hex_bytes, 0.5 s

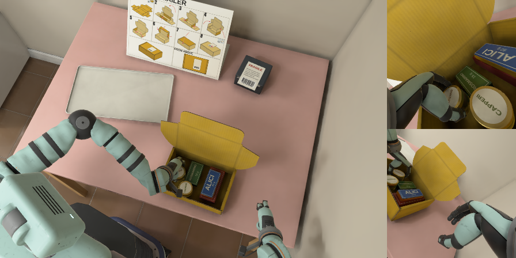R 205 1117 162, 1 99 16, 10 -16 98, 35, tips 13 16 104, 17 63 105, 3 63 105. L -56 1266 344, 13 99 -5, -35 0 -94, 42, tips 13 -11 105, 18 -65 105, 3 -66 105. Base. Camera 2080, 0 93 38, 100 0 0

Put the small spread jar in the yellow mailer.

80080080080080080090E8008008008008008008008008007FD8048028008008006417F893282F80973981B7F775F81F800800800
